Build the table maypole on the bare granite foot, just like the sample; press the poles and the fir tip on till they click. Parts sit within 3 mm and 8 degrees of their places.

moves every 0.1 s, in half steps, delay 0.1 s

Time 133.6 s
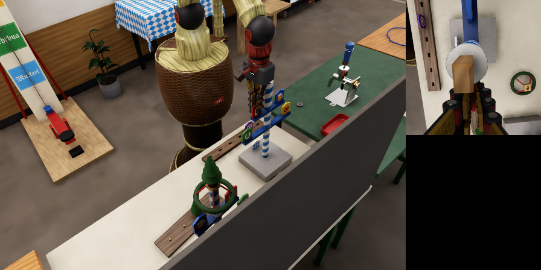C544 R527669451499600500562500422005e491538528

hold
hold
hold
hold
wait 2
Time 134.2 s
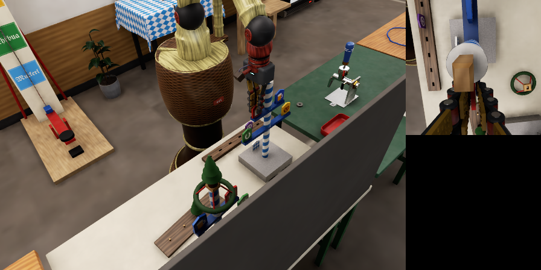C544 R527669451499600500562500422018e491538528

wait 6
R499496502
hold
hold
hold
R497488501
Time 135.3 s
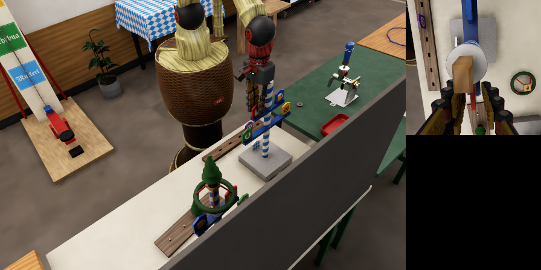C544 R528669451499600500562500422024e491538528

R497474501500500500524
R498452499
R498436493500504500500
R500434475500510500500
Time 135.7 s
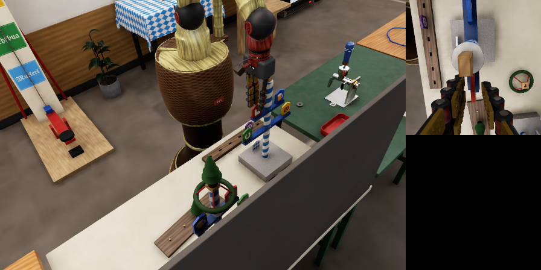C544 R527660450499600500561500421028e490536531

R503442454500516500500
R504464438500524500500
R504488432500530500500
R503508434500532500500
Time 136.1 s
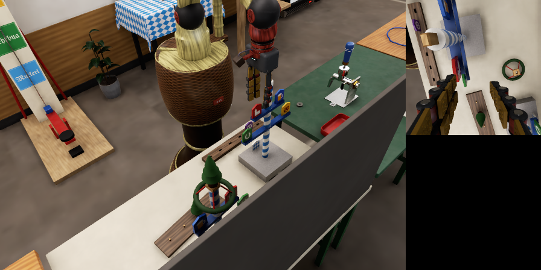C544 R528652438499600500547500412048e491538525

R502520437500536500500
R504530444498536499500
R504538449498536499500
R503544453498536499500
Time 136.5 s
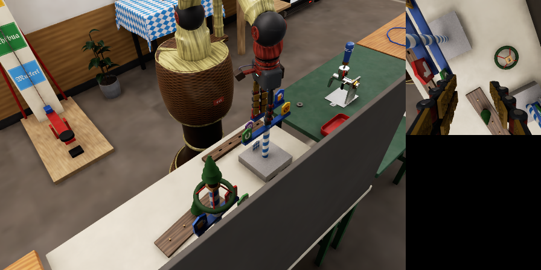C544 R529659425500600501522501402048e494546513

R503548453498536499500
R504550457498536499500
R505552460497536501500
R506554464497536501500
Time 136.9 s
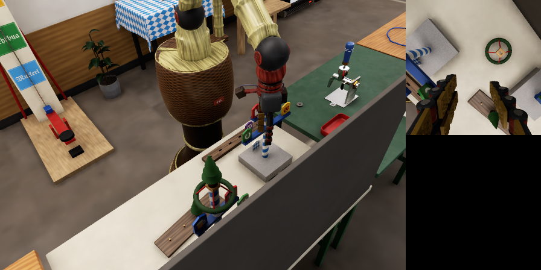C544 R530670414499600501494501400048e497555502

R505556466498536499500
R504556468496538499500
R504556468498538499500
R504558470498536499500
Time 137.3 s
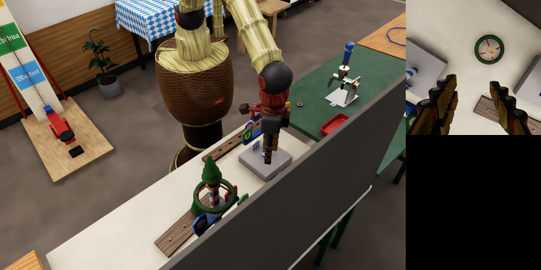C544 R532685405500600501463501407048e499565493

R503560472498536499500
R503560473498536499500
R504560474498536499500
R504568474498532499500
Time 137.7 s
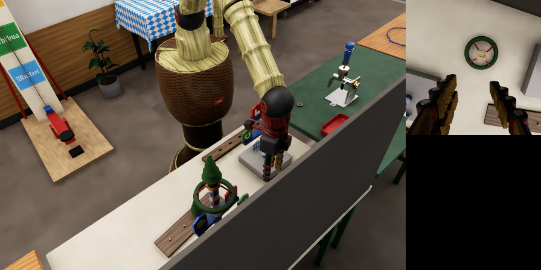C544 R533697400500600501442501419048e501576486

R504572474497528501500
R505566478497520501500
R505552485498512499500
R503534492
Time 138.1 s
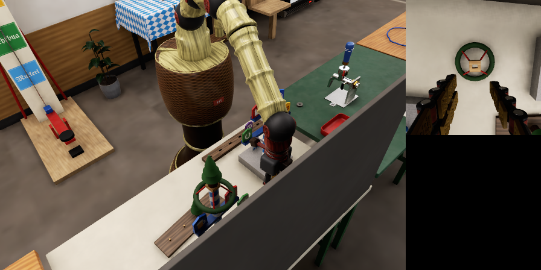C544 R534712394500600501429500429048e503589479

R501518498
R499506502
hold
hold
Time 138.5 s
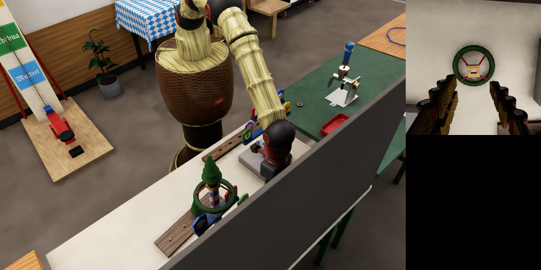C544 R534715393500600500429500430048e504591478

hold
hold
R501496503
hold
R501496503
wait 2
R501506503
R500518500
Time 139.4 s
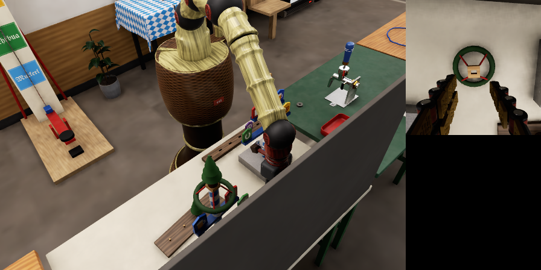C544 R534716393500600500429500429048e504592478

R500540500
R501556498500498500500
R499560502
R499550502
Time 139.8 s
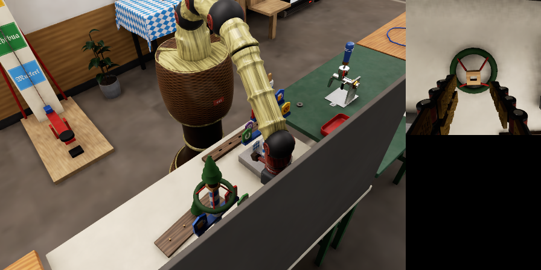C544 R534727393500600501430500429048e505600475

R499538504
R499530504
R501522503
R501516503
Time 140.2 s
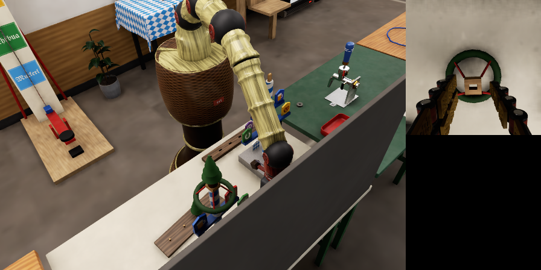C544 R534736393500600501430500429048e505606474

hold
hold
R499494502
R499496504498500499460
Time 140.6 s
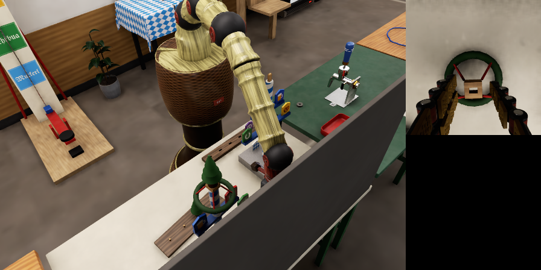C544 R534737393500600500430500429048e505606474

R499498502500500500460
R499496502500500500460
hold
R499496502500500500460
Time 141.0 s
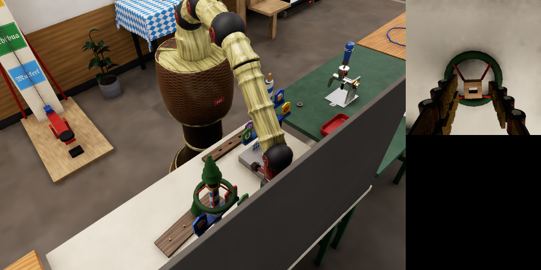C544 R534737392500600500430500429038e505606474

R499496504500500500462
hold
hold
hold
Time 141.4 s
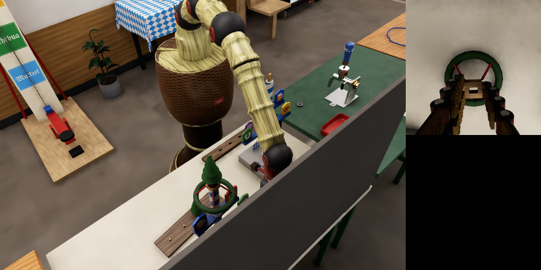C544 R534737393500600500430500429025e505606474

hold
hold
hold
R501484503
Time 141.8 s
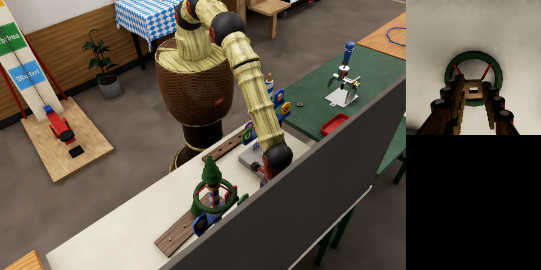C544 R534737393500600500430500429025e505606474

R501470503
R502448507
R504430512
R509408516500502500500
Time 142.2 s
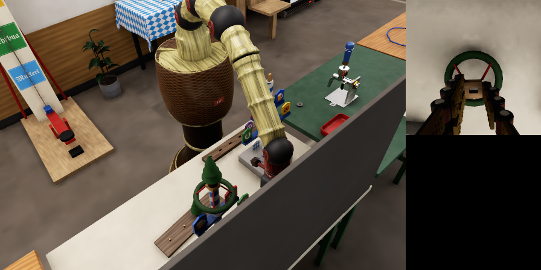C544 R535727394500600500430500429025e505598476

R513396523
R514392528502502501500
R513392530502504501500
R515392532
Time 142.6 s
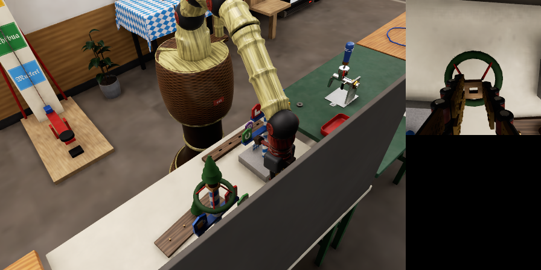C544 R538705399500600499428500430025e505582484

R516392535502502501500
R515392537502504501500
R513394536502504501500
R513394538502504501500
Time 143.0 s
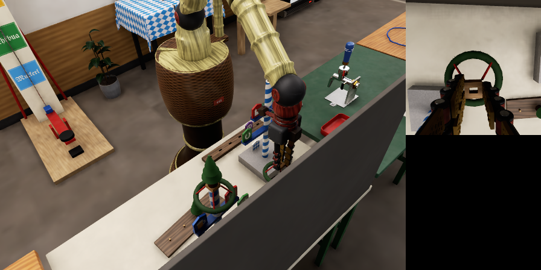C544 R541682406500600499427500432025e504566494

R512394540502504501500
R513394542
R513396544502504501500
R510396546
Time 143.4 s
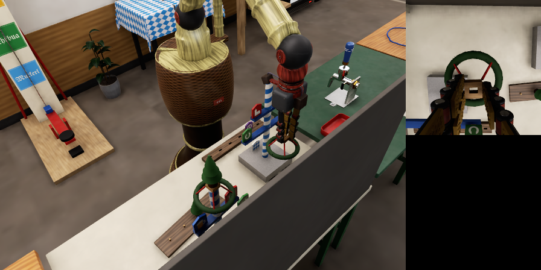C544 R544660415500600499425500434025e502554505

R509398549502504501500
R508398551
R505400554501504498500
R504404558
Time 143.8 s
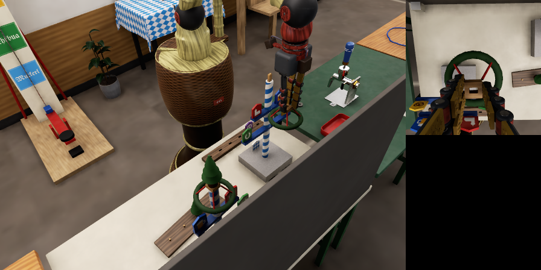C544 R546639426501600499423500436025e499543517

R500408563502504501500
R496412570
R492420575502502501500
R482440580
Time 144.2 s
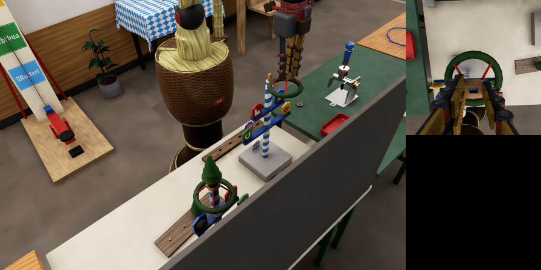C544 R546621441501600499422500438025e494533532

R475464580
R472492566
R473512550
R479518531
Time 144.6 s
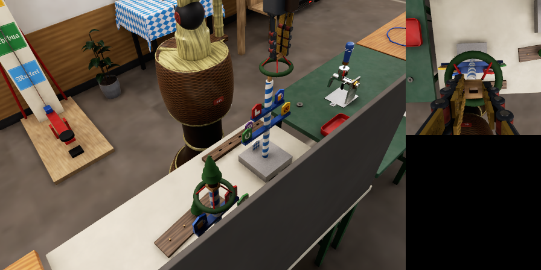C544 R541619456501600499422500438025e487528544

R486514516
hold
R495498503
hold
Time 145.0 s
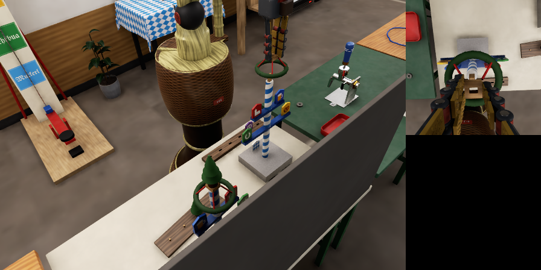C544 R539621458500600500422500438025e486528545

hold
hold
hold
R496498501
R494498500
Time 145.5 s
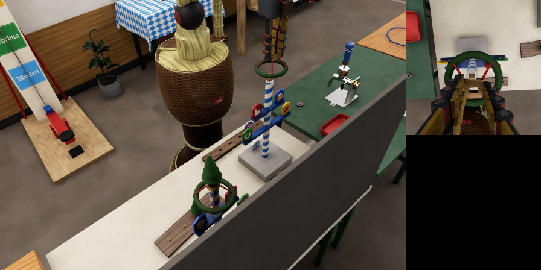C544 R539621458500600500422500438025e486528545

hold
hold
hold
R496506505
R497516508
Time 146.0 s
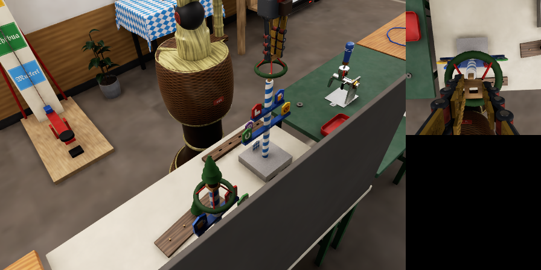C544 R539621458501600500422500438025e486528545

R499534510
R498546512502498501500
R497546508
R497536503
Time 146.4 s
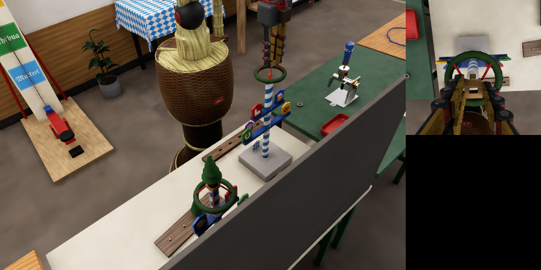C544 R539630460500600501422500437025e487529544

R497524503
R495514503
R496510501
R497510501
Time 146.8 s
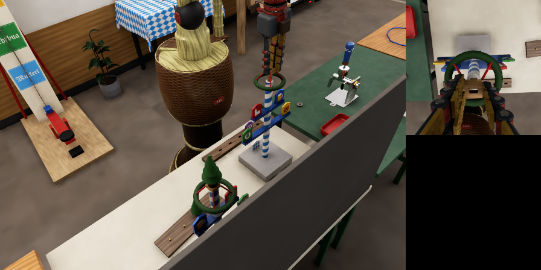C544 R539635460500600501422500437025e488530543

R497510501
R497508501
hold
hold
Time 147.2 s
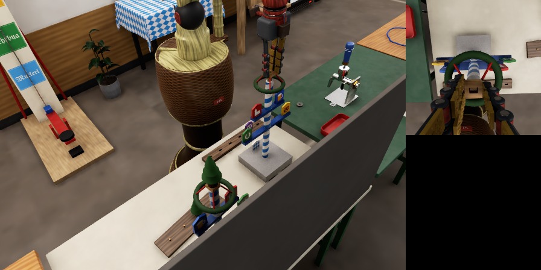C544 R539638460500600501422500437025e488530543

hold
R497502501
R497510501
R497514501
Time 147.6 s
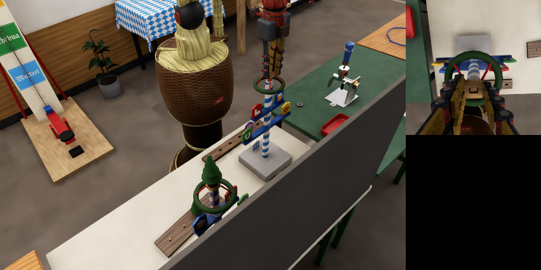C544 R539639460500600501422500437025e488530542

R497514501
R497510501
R497508501
R497504501
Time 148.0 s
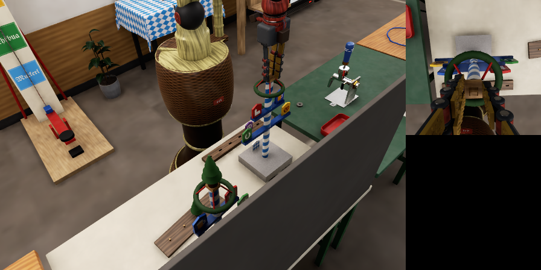C544 R539642460500600501422500437025e489531541

hold
R496498501
hold
hold
hold
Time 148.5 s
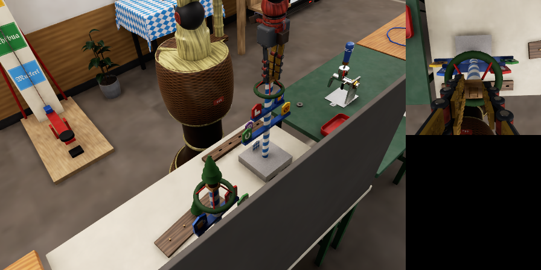C544 R539643460500600501422500437025e489531541

R497498501500500500519
hold
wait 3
R497496501
hold
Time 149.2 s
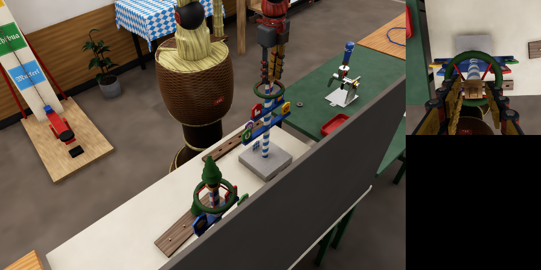C544 R539643460500600501422500437044e489531541

hold
hold
hold
R497486501
R496474501500500500518
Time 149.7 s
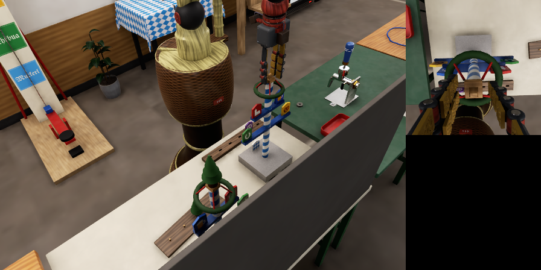C544 R539642460500600501422500437044e489531541

R493454496
R487442487
R473446474
R457464458
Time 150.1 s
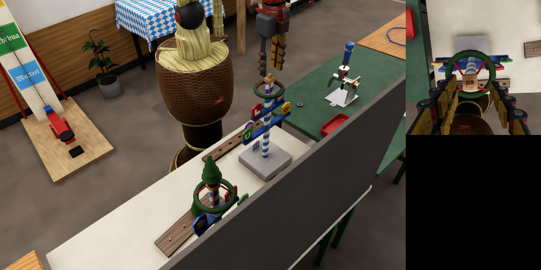C544 R535631456500600500422500437059e487529543

R442490441
R432516431
R428536432
R429548436498498499500
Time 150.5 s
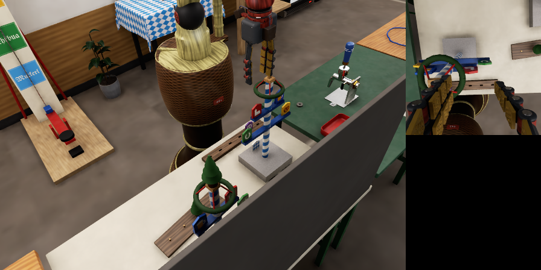C544 R523634443500600501422501437062e485532534

R431556441498496499500
R432562444
R436568445497496501500
R437572448497496501500
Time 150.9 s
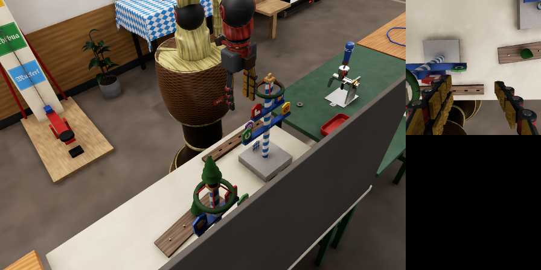C544 R508648430501600501424502435062e483538522

R440574453497496501500
R441576455497496501500
R442578458497496501500
R444580458497496501500
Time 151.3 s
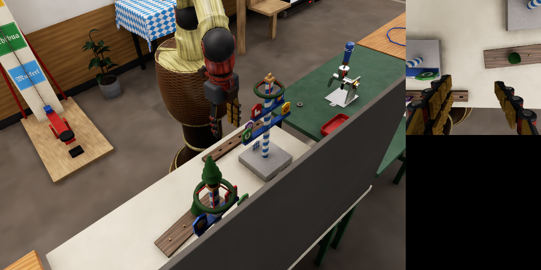C544 R495665419501600501426501433062e480546509

R446582461497496501500
R447584463497496501500
R448586466497494501500
R450586466
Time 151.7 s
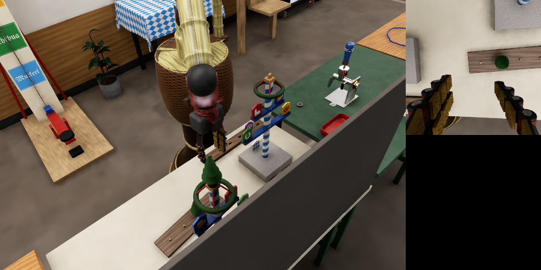C544 R483683410500600502428501431062e476557497

R452588467496496501500
R451588469496496501500
R454586474
R459582478497498501500
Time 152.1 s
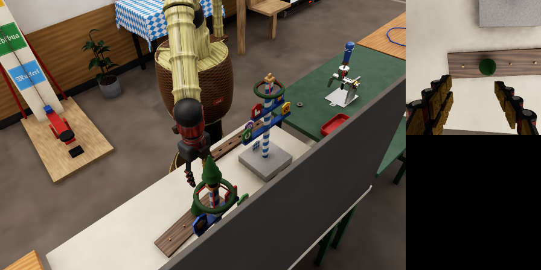C544 R472703402500600501430501429062e471570486

R467570485
R474554489
R485534493
R492520497
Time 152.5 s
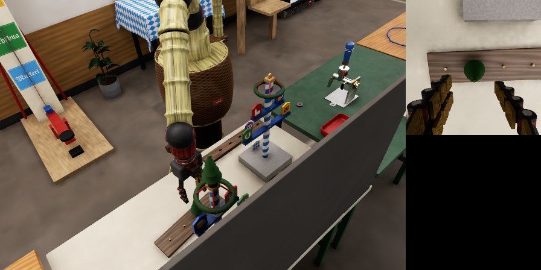C544 R466716399500600501430501429062e468580480

hold
R499500504
hold
hold
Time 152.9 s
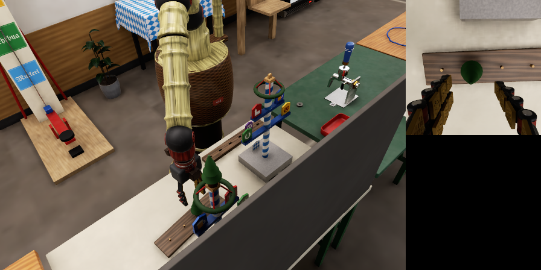C544 R465717399500600500430500429062e468581480

hold
hold
R503494503
hold
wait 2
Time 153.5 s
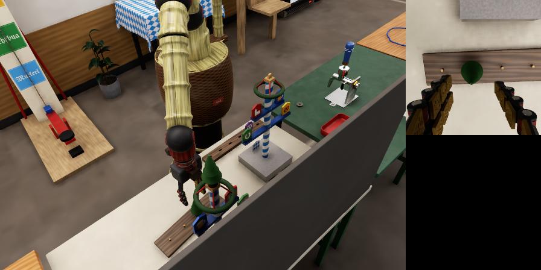C544 R466717399500600500430500428062e468581480

R503504503
R504516501
R504534501
R504548501
R503556503
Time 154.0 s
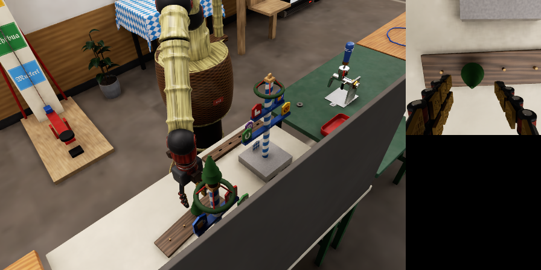C544 R467723399500600500430500429062e468586477

R503556503
R501546503
R501534504
R501526504
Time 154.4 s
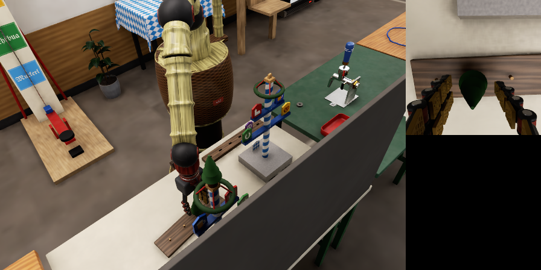C544 R467735398500600500430500429062e468593474

R501524504
R499520502
R499512502
R499504502
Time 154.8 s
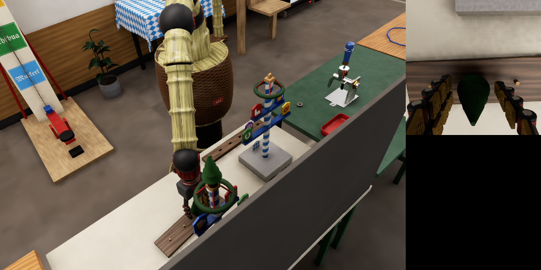C544 R467741398500600500430500429062e468597473

hold
R501496503
R501494503500498500460
R501496503500498500460
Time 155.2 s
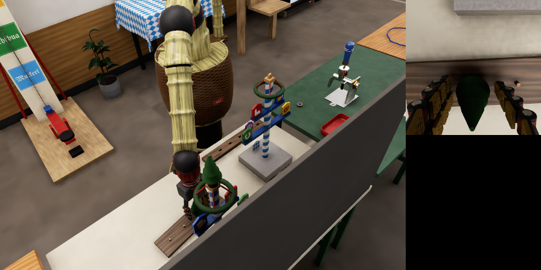C544 R467741399500600500430500428062e468597473

R499496502500500500460
hold
hold
R501496503500500500460
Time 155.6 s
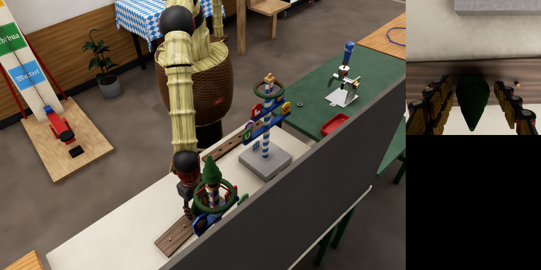C544 R467741398500600500430500428055e468597473

R501496503500500500460
R501496503498500499490
R501496503498500499490
R501496503500500500490
